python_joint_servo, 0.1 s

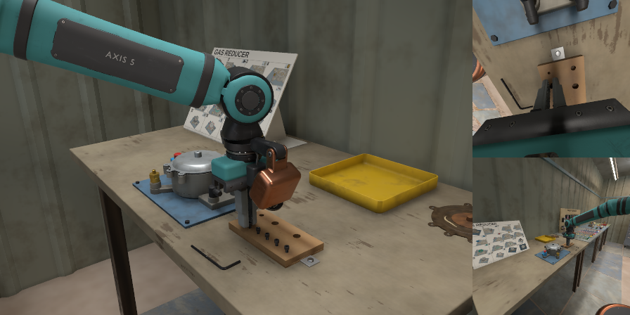R joints 28 10 103 0 68 70, 640 -311 31, 0 0 -100, 99 -14 0, 7. Base. Camera 194 -791 383, 62 70 -34, 74 -68 -5
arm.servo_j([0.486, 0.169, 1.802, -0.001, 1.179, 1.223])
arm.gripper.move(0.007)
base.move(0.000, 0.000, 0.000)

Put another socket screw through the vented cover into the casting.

arm.servo_j([0.483, 0.159, 1.778, -0.001, 1.213, 1.217])
arm.gripper.move(0.004)
